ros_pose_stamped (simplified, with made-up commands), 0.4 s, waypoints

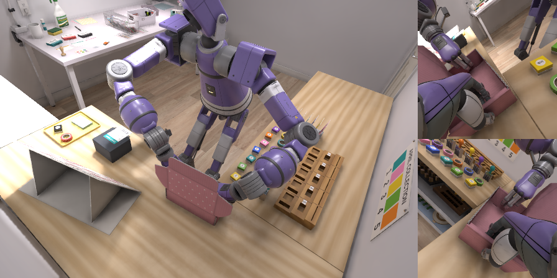R 434 124 35, 2 -11 -99, -14 98 -11, 3, tips 15 40 122, 24 59 124, 7 58 123, -11 44 56. L 414 333 39, 0 13 -99, -1 99 13, 18, tips 15 -35 123, 23 -68 125, 6 -68 125, -10 -41 60. Base. Camera 890 503 838, -63 -36 -69, -56 82 9
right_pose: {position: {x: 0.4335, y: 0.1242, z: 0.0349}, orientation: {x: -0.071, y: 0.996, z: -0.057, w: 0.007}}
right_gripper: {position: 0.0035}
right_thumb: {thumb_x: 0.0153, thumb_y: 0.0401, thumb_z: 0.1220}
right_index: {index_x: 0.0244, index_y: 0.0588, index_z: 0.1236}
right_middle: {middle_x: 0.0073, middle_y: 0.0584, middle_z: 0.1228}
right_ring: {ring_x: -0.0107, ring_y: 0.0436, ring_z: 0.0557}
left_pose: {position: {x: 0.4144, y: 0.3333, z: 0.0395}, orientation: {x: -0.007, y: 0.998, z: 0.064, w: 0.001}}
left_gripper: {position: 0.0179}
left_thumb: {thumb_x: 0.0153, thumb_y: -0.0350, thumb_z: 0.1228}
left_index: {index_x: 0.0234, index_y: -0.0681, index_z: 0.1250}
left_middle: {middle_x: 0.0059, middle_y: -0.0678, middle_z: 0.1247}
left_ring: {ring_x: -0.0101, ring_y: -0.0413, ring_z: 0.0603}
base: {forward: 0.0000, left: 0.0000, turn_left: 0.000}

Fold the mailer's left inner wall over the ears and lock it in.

right_pose: {position: {x: 0.4333, y: 0.1232, z: 0.0319}, orientation: {x: -0.074, y: 0.995, z: -0.060, w: 0.007}}
right_gripper: {position: 0.0000}
right_thumb: {thumb_x: 0.0203, thumb_y: 0.0741, thumb_z: 0.1020}
right_index: {index_x: 0.0204, index_y: 0.0388, index_z: 0.1146}
right_middle: {middle_x: 0.0057, middle_y: 0.0451, middle_z: 0.1160}
left_pose: {position: {x: 0.4143, y: 0.3372, z: 0.0347}, orientation: {x: -0.007, y: 0.998, z: 0.070, w: -0.001}}
left_gripper: {position: 0.0029}
left_thumb: {thumb_x: 0.0175, thumb_y: -0.0531, thumb_z: 0.1157}
left_index: {index_x: 0.0225, index_y: -0.0558, index_z: 0.1218}
left_middle: {middle_x: 0.0053, middle_y: -0.0548, middle_z: 0.1196}
left_ring: {ring_x: -0.0101, ring_y: -0.0413, ring_z: 0.0599}
base: {forward: 0.0002, left: 0.0000, turn_left: 0.000}
